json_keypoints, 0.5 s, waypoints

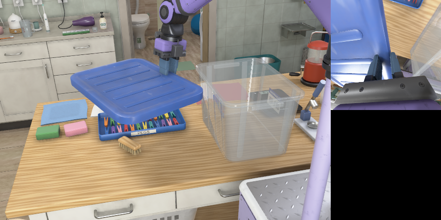R 726 393 314, -6 16 -99, 40 -90 -17, 22. Camera -353 589 744, 87 -15 -47, -19 -98 -5
{"arm": {"points": [734.2, 374.1, 431.9, 718.0, 412.1, 317.3, 735.0, 374.1, 310.0]}}

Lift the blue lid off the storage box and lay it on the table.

{"arm": {"points": [727.9, 549.5, 414.7, 710.8, 577.2, 298.7, 722.6, 560.0, 294.8]}}
